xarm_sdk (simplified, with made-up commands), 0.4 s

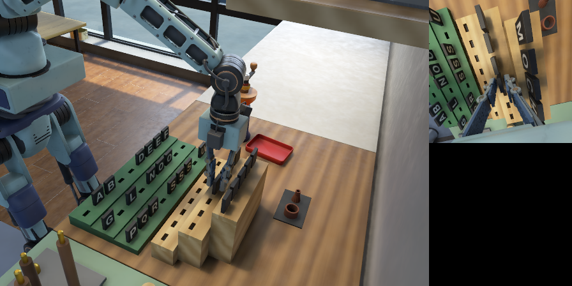R 640 -7 136, 0 0 -100, 100 0 0, 22. Base. Camera 868 -623 714, -30 76 -58, 91 42 7
arm.set_servo_cartesian([640.5, -6.7, 136.4, -179.9, -0.2, 90.1])
arm.set_gripper_position(134)
base.move(0.0, 0.0, 0.0)

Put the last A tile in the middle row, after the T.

arm.set_servo_cartesian([636.4, -8.4, 170.3, -179.8, -0.1, 90.0])
